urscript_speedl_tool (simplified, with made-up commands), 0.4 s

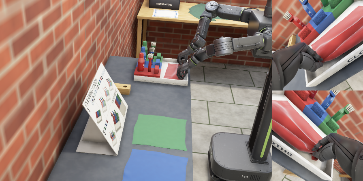R 365 964 2063, 0 100 0, -99 0 13, 0, tips 14 33 103, 21 42 105, 3 42 103, -8 36 47, -18 35 43. L 340 963 1863, 0 100 0, 99 0 -13, 0, tips 13 -31 104, 20 -41 105, 3 -44 104, -8 -36 48, -18 -35 43. Base. Camera 996, 2 50 87, 100 -4 0

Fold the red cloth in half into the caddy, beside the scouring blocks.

right: speedl(in_tool([0.000, 0.000, 0.000, 0.00, 0.00, 0.00]), a=5)
right: rq_move(178)
right: set_thumb([-0.005, -0.056, 0.016])
right: set_index([0.004, 0.043, 0.005])
right: set_middle([0.003, 0.041, 0.011])
right: set_ring([0.000, -0.004, 0.019])
right: set_little([0.000, -0.003, 0.011])
left: speedl(in_tool([0.000, 0.000, 0.000, 0.00, 0.00, 0.00]), a=5)
left: rq_move(180)
left: set_thumb([-0.005, 0.055, 0.013])
left: set_index([0.003, -0.048, 0.004])
left: set_middle([0.003, -0.036, 0.009])
left: set_ring([0.000, 0.002, 0.012])
left: set_little([0.000, 0.003, 0.008])
set_base([0.000, 0.000, 0.000])
